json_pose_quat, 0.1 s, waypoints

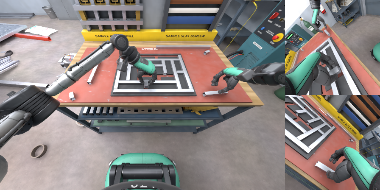R 476 -362 69, 0 1 -100, 100 10 0, 30, tips 15 24 124, 24 69 126, 7 69 125, -10 41 66, -21 39 59. L 517 -22 57, 0 0 -100, 1 100 0, 16, tips 15 -30 124, 23 -61 125, 6 -61 124, -10 -43 56, -22 -42 51. Base. Head 0 41. Camera 193 0 426, 56 0 -83, 0 -100 0
{"right": {"position": [0.476, -0.362, 0.069], "rotation": [0.003, -0.673, -0.740, -0.002], "gripper": 0.030, "thumb": [0.015, 0.024, 0.124], "index": [0.024, 0.069, 0.126], "middle": [0.007, 0.069, 0.125], "ring": [-0.010, 0.041, 0.066], "little": [-0.021, 0.039, 0.059]}, "left": {"position": [0.517, -0.022, 0.057], "rotation": [0.001, -0.003, -1.000, -0.001], "gripper": 0.016, "thumb": [0.015, -0.030, 0.124], "index": [0.023, -0.061, 0.125], "middle": [0.006, -0.061, 0.124], "ring": [-0.010, -0.043, 0.056], "little": [-0.022, -0.042, 0.051]}, "base": [0.000, 0.000, 0.000], "head": [-0.001, 0.718]}

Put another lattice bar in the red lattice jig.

{"right": {"position": [0.476, -0.379, 0.055], "rotation": [0.003, -0.672, -0.740, -0.001]}, "left": {"position": [0.517, -0.021, 0.057], "rotation": [0.000, -0.003, -1.000, 0.000], "gripper": 0.001, "thumb": [0.016, -0.041, 0.121], "index": [0.023, -0.056, 0.123], "middle": [0.006, -0.056, 0.122], "little": [-0.021, -0.041, 0.052]}, "head": [0.013, 0.701]}
